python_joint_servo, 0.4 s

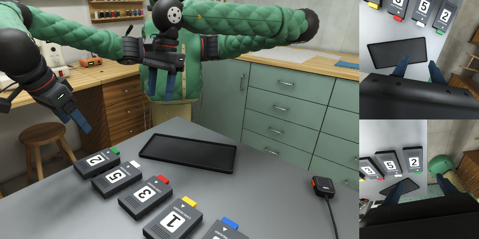R joints 122 43 -124 79 -43 90 -109, 844 -325 996, -27 29 -92, -70 -72 -2, 86. L joints 109 21 -90 95 102 -84 31, 767 -104 1033, 14 -16 -98, -70 -72 2, 52. Torso joints 473. Camera 1407 -122 1282, -88 10 -46, 12 99 -1
right.servo_j([2.136, 0.752, -2.159, 1.388, -0.752, 1.578, -1.899])
right.gripper.move(0.086)
left.servo_j([1.899, 0.368, -1.571, 1.661, 1.784, -1.459, 0.538])
left.gripper.move(0.052)
torso.move(0.473)

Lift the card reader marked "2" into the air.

right.servo_j([2.077, 0.731, -2.167, 1.335, -0.699, 1.532, -1.812])
left.servo_j([1.878, 0.290, -1.554, 1.641, 1.756, -1.416, 0.470])
